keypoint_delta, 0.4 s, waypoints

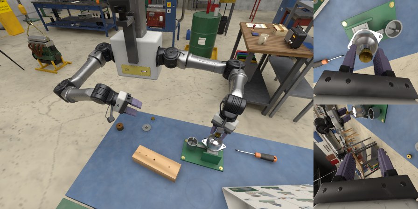R -108 495 494, 87 49 -6, -49 87 3, 52. L 283 591 412, -16 98 -15, -68 0 74, 40. Base. Camera 787, -2 69 73, 100 2 0

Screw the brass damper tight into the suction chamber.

R500500500 L479497482541507536541507535 B500500500
